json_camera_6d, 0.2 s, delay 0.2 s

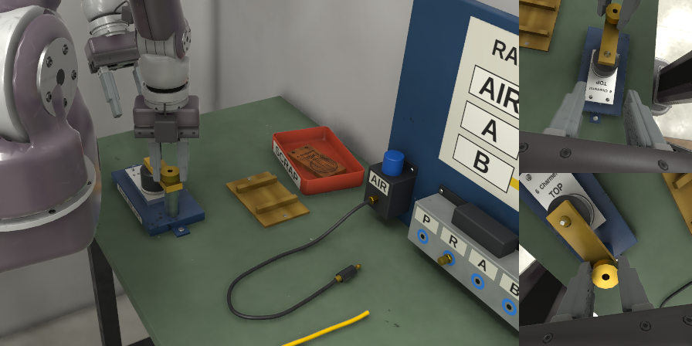R -141 -3 985, -3 83 55, 100 -1 7, 30. L -218 -114 1067, 28 96 -1, -86 25 -44, 45. Base. Camera 1424, 3 -83 -55
{"right": {"position": [-0.141, -0.003, 0.985], "rotation": [-0.064, -0.555, 0.829, 0.997, -0.007, 0.073], "gripper": 0.030}, "left": {"position": [-0.218, -0.114, 1.067], "rotation": [0.419, -0.129, -0.899, -0.863, 0.249, -0.439], "gripper": 0.045}, "base": [0.000, 0.000, 0.000]}

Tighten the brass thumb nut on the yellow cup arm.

{"right": {"position": [-0.140, -0.004, 0.984], "rotation": [-0.069, -0.554, 0.830, 0.997, -0.009, 0.077], "gripper": 0.045}, "left": {"position": [-0.217, -0.114, 1.067], "rotation": [0.420, -0.129, -0.899, -0.863, 0.249, -0.439], "gripper": 0.045}, "base": [0.000, 0.000, 0.000]}
